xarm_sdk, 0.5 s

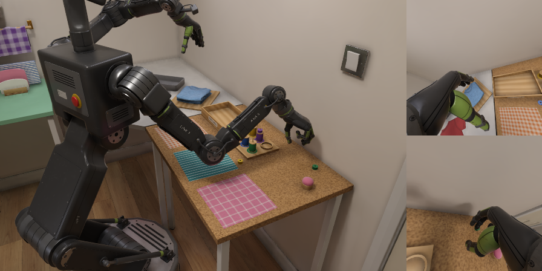R 491 -560 88, 0 -2 -100, 55 -83 2, 35, tips 15 21 124, 24 72 125, 6 72 125, -10 40 66, -21 39 60. L 480 -63 366, 0 0 -100, -100 0 0, 96, tips 15 12 123, 21 -106 124, 4 -106 125, -13 -107 122, -28 -104 102. Base. Camera -513 -910 731, 66 53 -52, 62 -78 -1
right.set_servo_cartesian([490.9, -559.6, 88.1, 179.1, 0.3, 33.6])
right.set_gripper_position(312)
right.move_thumb(15.1, 21.5, 123.9)
right.move_index(24.3, 72.0, 125.2)
right.move_middle(5.8, 71.6, 124.8)
right.move_ring(-10.3, 40.4, 66.0)
right.move_little(-21.1, 38.7, 59.7)
left.set_servo_cartesian([479.7, -63.4, 365.9, 179.9, 0.1, -90.0])
left.set_gripper_position(850)
left.move_thumb(15.1, 12.0, 123.1)
left.move_index(21.1, -105.7, 124.2)
left.move_middle(4.0, -106.2, 125.3)
left.move_ring(-12.5, -106.9, 121.6)
left.move_little(-28.1, -104.4, 102.2)
base.move(0.0, 0.0, 0.0)

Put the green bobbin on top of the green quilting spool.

right.set_servo_cartesian([487.4, -637.4, 62.5, 178.7, 0.4, 26.9])
right.set_gripper_position(311)
right.move_thumb(15.1, 21.0, 123.9)
right.move_middle(5.8, 71.5, 124.8)
right.move_ring(-10.3, 40.4, 65.8)
right.move_little(-21.2, 39.1, 59.5)
left.set_servo_cartesian([479.7, -63.4, 365.9, 179.9, 0.0, -90.0])
base.move(0.0, -0.1, 0.0)
